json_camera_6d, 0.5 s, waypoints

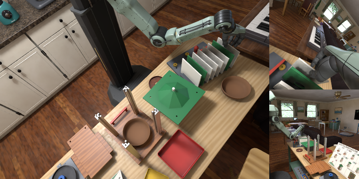R 550 -271 946, 22 54 81, 85 -52 11, 13, tips 20 40 149, 27 72 150, 5 72 150, -16 73 145. Base. Camera 915, -18 -50 -85
{"arm": {"position": [0.550, -0.271, 0.946], "rotation": [-0.478, -0.664, 0.575, 0.849, -0.516, 0.110], "gripper": 0.013, "thumb": [0.020, 0.040, 0.149], "index": [0.027, 0.072, 0.150], "middle": [0.005, 0.072, 0.150], "ring": [-0.016, 0.073, 0.145]}, "base": [0.000, 0.000, 0.000]}

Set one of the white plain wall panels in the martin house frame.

{"arm": {"position": [0.552, -0.268, 0.953], "rotation": [-0.478, -0.663, 0.576, 0.849, -0.517, 0.110], "gripper": 0.000, "thumb": [0.020, 0.049, 0.148], "index": [0.027, 0.066, 0.149], "middle": [0.005, 0.065, 0.148], "ring": [-0.016, 0.068, 0.145]}, "base": [0.000, 0.000, 0.000]}
